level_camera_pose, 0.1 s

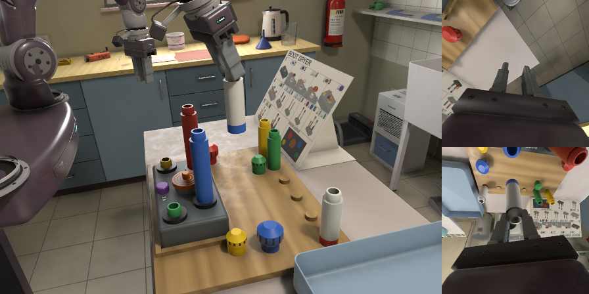R 8 169 646, 34 92 19, -49 1 87, 29. L -263 286 1060, 0 100 0, -79 -1 61, 30. Base. Camera 538, -3 46 89, 100 7 0
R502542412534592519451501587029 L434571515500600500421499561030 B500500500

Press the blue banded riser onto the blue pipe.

R493535408533593519449501586018
